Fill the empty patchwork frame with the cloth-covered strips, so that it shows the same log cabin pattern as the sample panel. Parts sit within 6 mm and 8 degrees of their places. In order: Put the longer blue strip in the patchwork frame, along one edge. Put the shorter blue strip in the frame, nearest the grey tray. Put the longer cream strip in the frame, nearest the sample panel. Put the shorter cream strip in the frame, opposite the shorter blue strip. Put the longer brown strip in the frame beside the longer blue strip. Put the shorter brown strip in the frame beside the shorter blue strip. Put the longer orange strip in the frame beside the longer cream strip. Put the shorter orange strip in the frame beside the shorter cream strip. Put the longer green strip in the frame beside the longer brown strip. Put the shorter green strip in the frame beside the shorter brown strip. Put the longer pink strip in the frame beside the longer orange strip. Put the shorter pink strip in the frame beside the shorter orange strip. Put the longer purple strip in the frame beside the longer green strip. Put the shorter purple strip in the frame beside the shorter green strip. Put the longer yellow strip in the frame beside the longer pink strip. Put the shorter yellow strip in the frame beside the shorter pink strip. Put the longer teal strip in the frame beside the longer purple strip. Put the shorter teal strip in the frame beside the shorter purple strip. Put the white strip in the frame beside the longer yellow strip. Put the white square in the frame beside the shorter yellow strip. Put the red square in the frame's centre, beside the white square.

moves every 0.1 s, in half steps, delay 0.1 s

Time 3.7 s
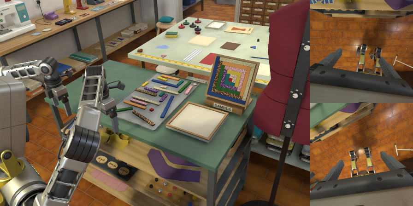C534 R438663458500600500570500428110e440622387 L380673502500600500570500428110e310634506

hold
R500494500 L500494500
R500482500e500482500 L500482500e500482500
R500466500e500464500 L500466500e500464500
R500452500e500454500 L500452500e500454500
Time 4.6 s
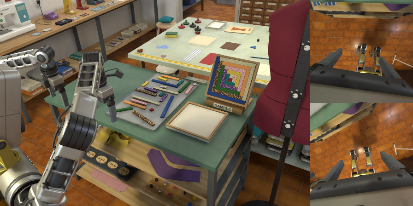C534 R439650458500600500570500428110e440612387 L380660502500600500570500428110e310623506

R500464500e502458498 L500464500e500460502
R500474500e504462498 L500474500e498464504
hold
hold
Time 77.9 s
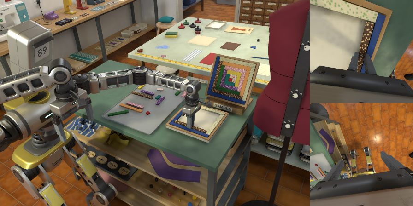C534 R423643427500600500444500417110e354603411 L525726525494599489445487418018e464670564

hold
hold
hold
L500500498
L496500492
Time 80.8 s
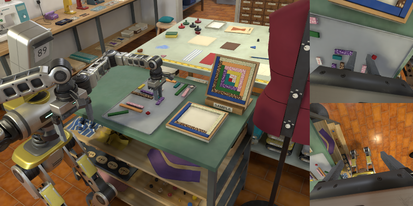C534 R423643428500600500444500417110e354603411 L483713576500600499445500416029e421664609

L432504587502498500500
L432502587e407504516
L432502587e412506508
L432504587e416504502
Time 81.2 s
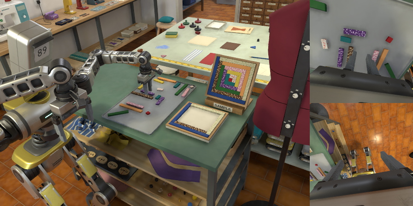C534 R423643428500600500444500417110e354603411 L468713595501600500446500416029e401663614

L434504583e422500496
L445502570e438500495
L458502552e456500494
L477500529
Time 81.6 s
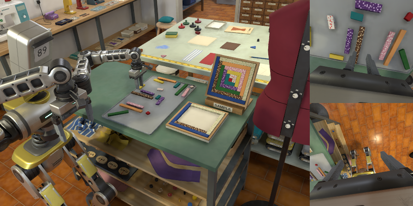C534 R423643428500600500444500417110e354603411 L455714611501600500446500416029e384664613

hold
L500500502
hold
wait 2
L516536497
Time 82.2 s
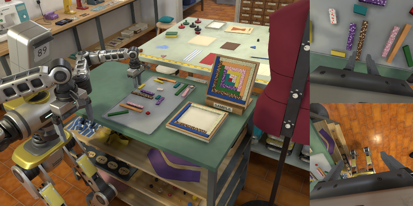C534 R423643428500600500444500417110e354603411 L453714613500600500446500416029e381664613

L530570495
L524576497
L508558498500500500500
L500534500e502512500
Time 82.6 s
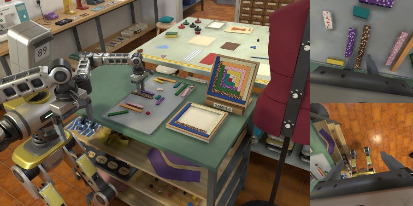C534 R423643428500600500444500417110e354603411 L457725613500600500446500416029e385666613

L500514500e498508500
Le498504500
L500500500500500500471
L500500500
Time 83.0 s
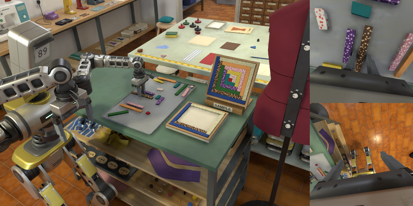C534 R423643428500600500444500417110e354604411 L457730613500600500446500416029e386667613

hold
hold
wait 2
L500484500
L500466498
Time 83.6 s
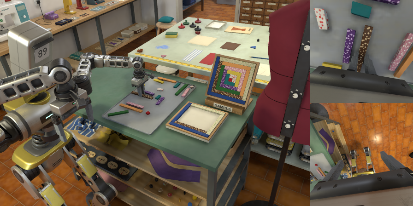C534 R423643428500600500444500417110e354604411 L457730613500600500446500416018e386667613

L506452494500496500500
L515446487500488500500
L529444473500480500500
L540448462500474500500e546494504
